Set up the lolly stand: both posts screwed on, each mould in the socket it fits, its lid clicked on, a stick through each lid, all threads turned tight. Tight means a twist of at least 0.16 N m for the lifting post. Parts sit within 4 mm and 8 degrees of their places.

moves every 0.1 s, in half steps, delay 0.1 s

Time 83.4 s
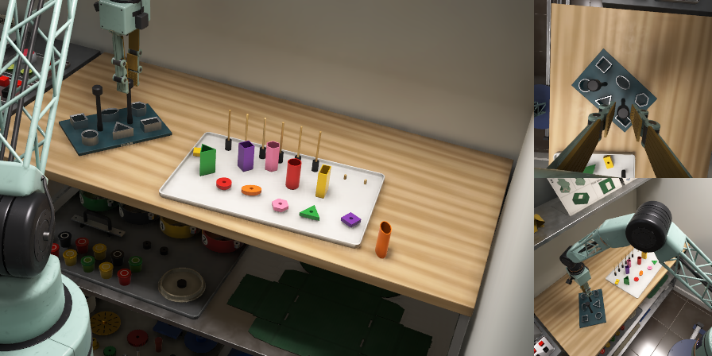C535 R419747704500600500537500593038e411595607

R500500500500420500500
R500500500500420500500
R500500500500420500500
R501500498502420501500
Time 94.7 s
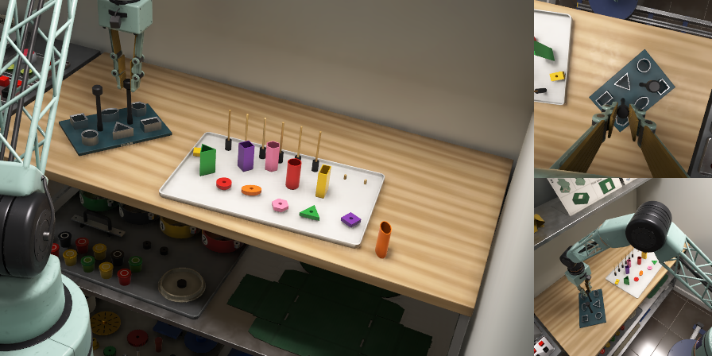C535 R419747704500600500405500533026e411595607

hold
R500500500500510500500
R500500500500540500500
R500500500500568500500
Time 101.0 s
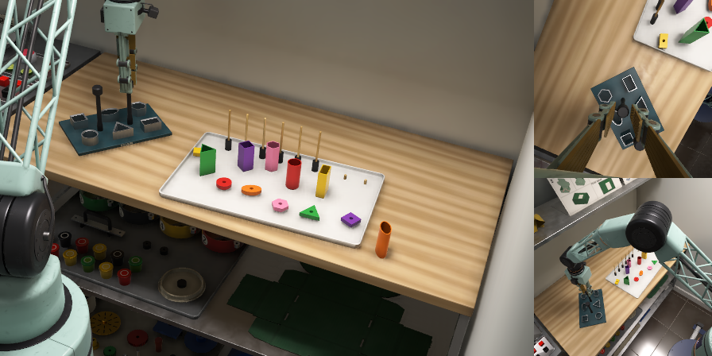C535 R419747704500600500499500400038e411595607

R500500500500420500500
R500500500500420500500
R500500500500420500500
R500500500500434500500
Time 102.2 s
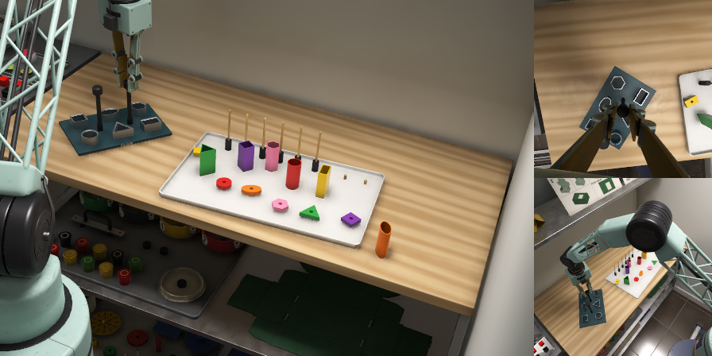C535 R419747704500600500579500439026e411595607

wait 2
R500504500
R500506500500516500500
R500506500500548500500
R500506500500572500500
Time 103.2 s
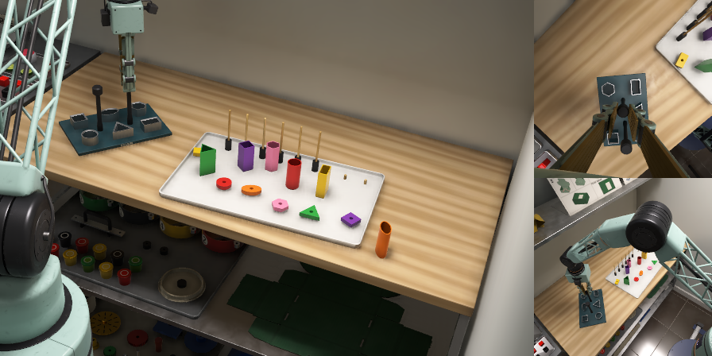C535 R419747704500600500521500402026e411595607

R500506500500582500500
R500506500499582502500
R501506498500582500500
R501506498500584500500
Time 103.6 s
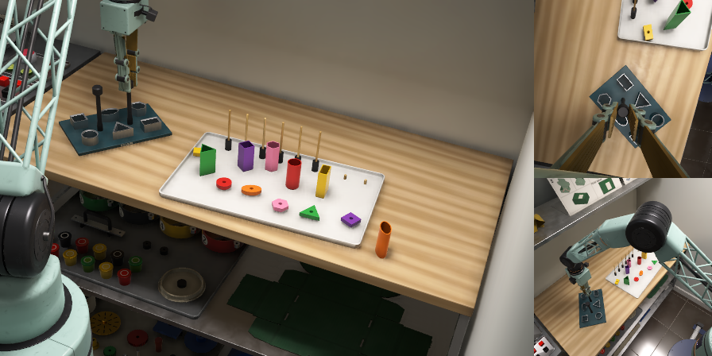C535 R419747704500600500460500408026e411595607

R501506498500584500500
R501506498500582500500
R499504497500582500500
R501504498500584500500
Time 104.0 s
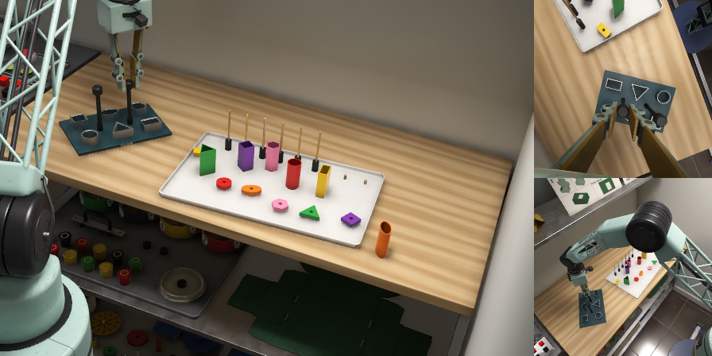C535 R419747704500600500415500448026e411595607

R499504497500570500500
R498504499500538500500
hold
hold
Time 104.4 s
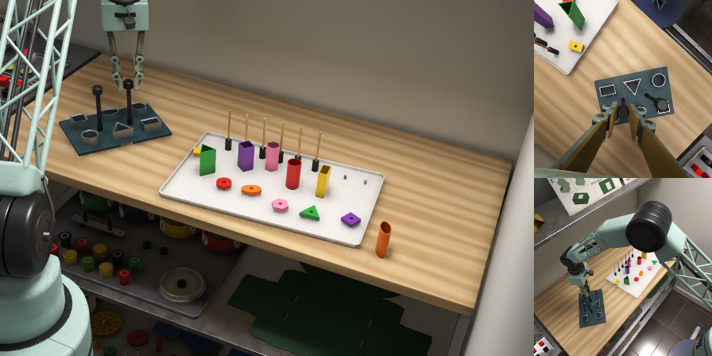C535 R419747704500600500401500483026e411595607

R500504500499504502518
hold
R500504500500504500500
hold
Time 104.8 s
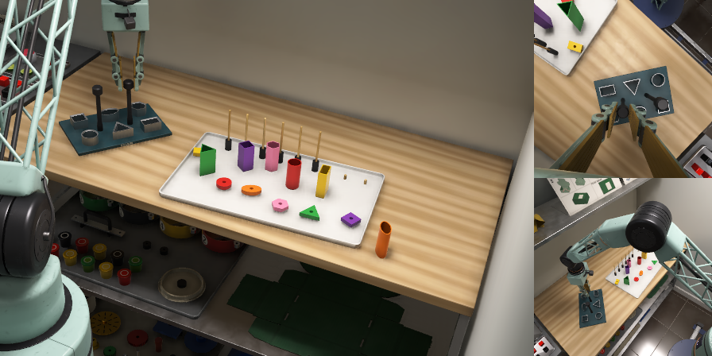C535 R419747704500600500401500484035e411595607

hold
hold
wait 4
R498502499
hold
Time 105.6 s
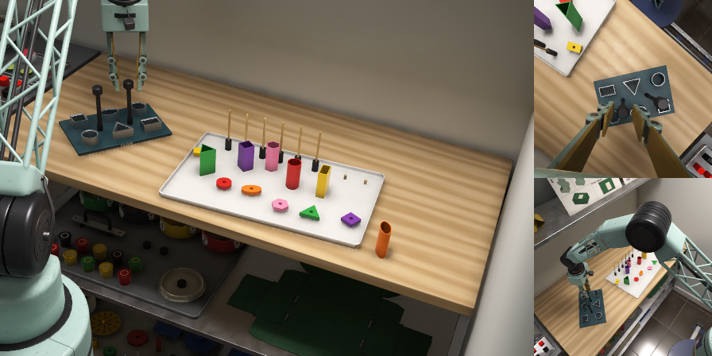C535 R419748704500600500401500485044e411595607

hold
hold
R502476501
R504448497500498500500
R516424485500490500500
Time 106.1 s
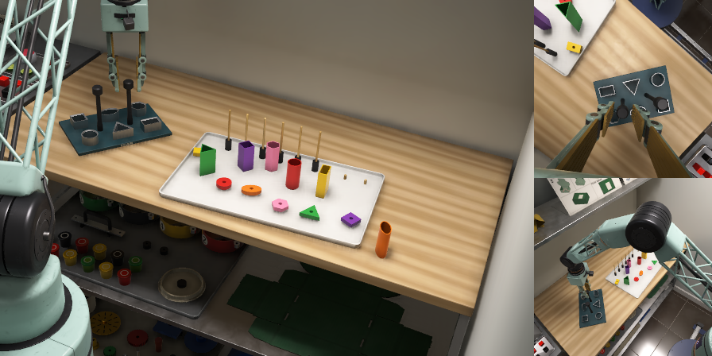C535 R419746704500600500401500485044e411594607

R535424472500478500500
R560442457499460502500
R578468446497446501500
R588494444497438501500
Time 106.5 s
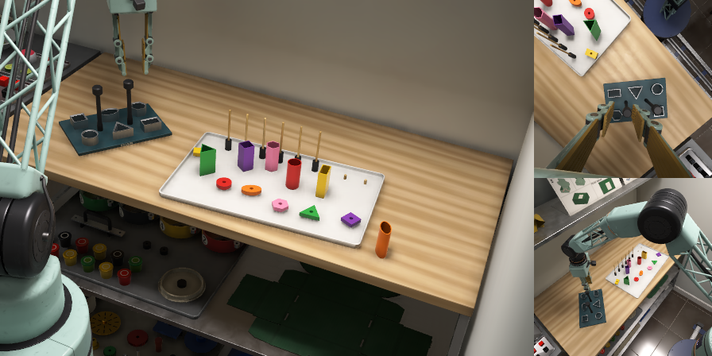C535 R426731698500600501405500468044e415585597

R592504446498438499500
R595510447498438499500
R594514451498438499500
R594514451499438497500
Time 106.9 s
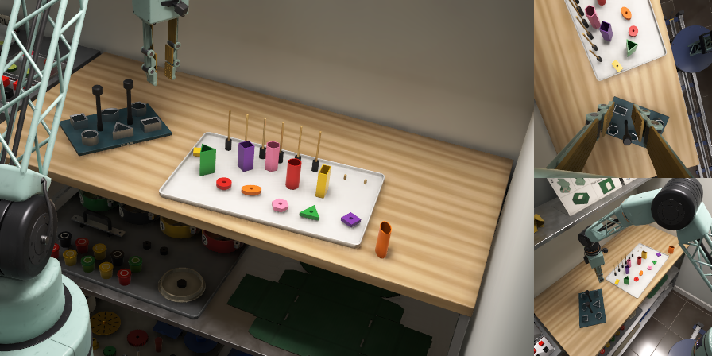C535 R446731686499600501430500428044e425580590

R594514451499438497500
R595516452497438496500
R596518454497438496500
R595518454499438497500
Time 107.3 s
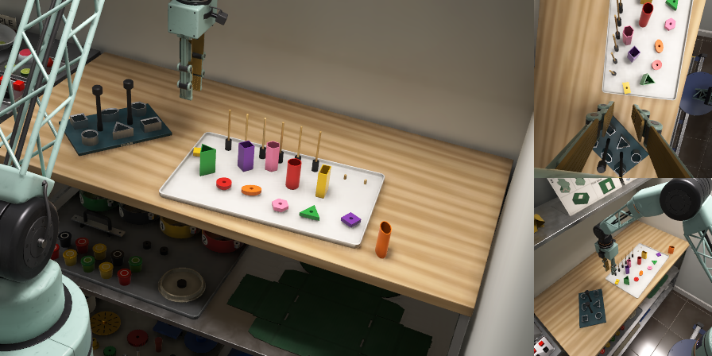C535 R467734676499600501471500404044e437579586

R595520454499438497500
R592526455499438497500
R587530457499440497500
R574534464499448497500
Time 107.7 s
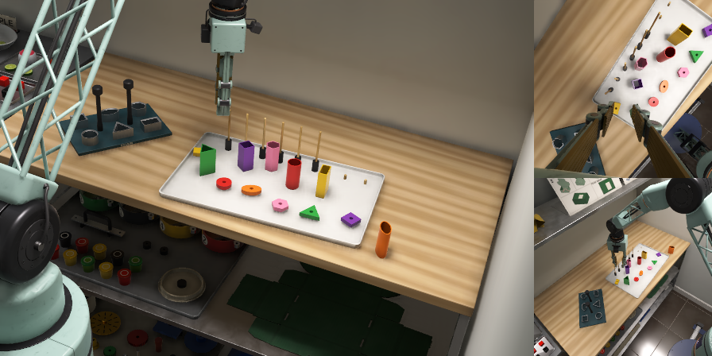C535 R487739666498600501518501402044e449580582

R556538475500458496500
R536542484500472496500
R521540488499486497500
R511534494
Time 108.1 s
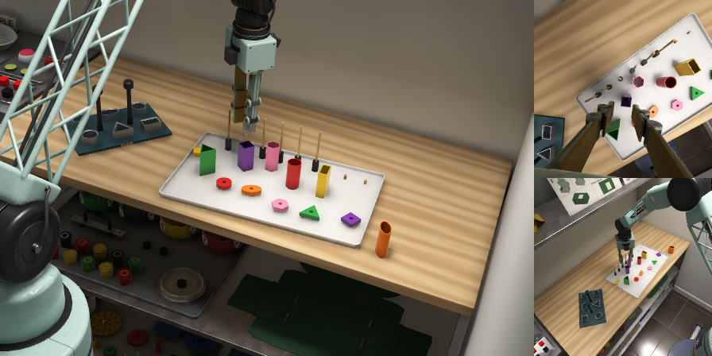C535 R500747660499600501549501413044e457584582

R504524497499500497500
R500512500
R500504500
hold
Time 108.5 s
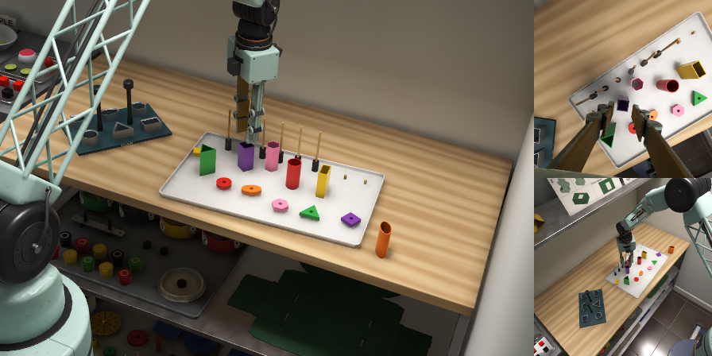C535 R502752659499600500550500414044e459587584

hold
R500512500500504500500
R502526501500508500500
R502540501
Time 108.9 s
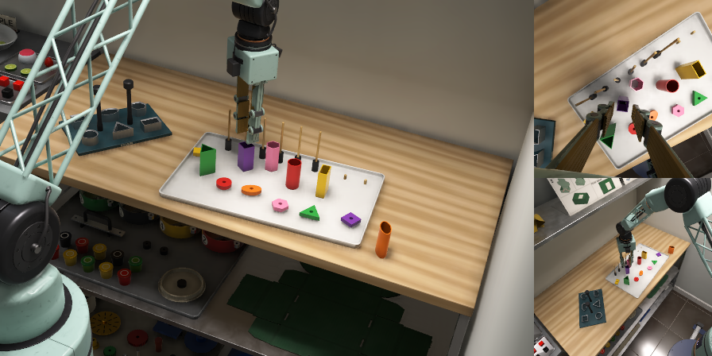C535 R502753659500600500549500413044e459587585

R502542501
R502542501501502498500
R500536500
R500524500
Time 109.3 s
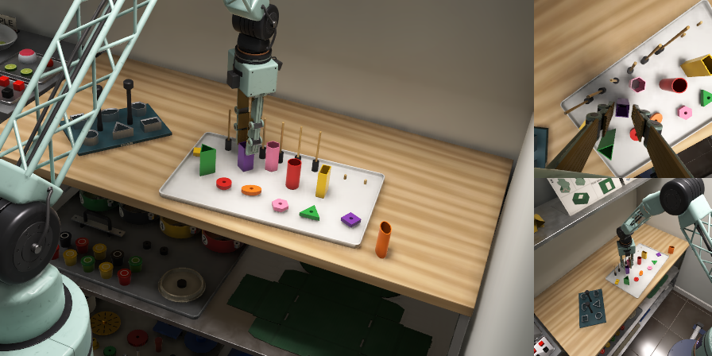C535 R502762659500600500547500412044e462592589

R500516500
hold
hold
hold
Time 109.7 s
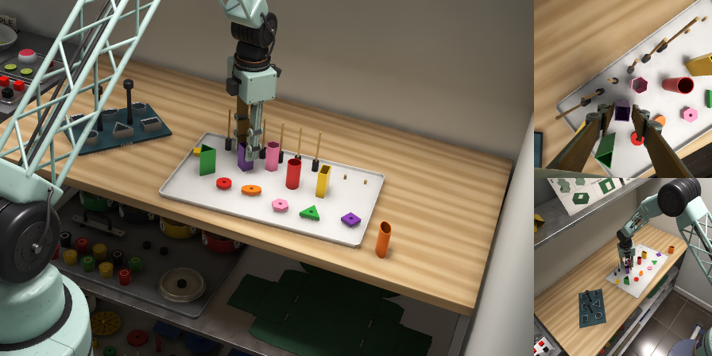C535 R502766659500600500546500411044e463594590

R500500500500500500460
R500500500500500500460
R500500500500500500460
R500500500500500500460
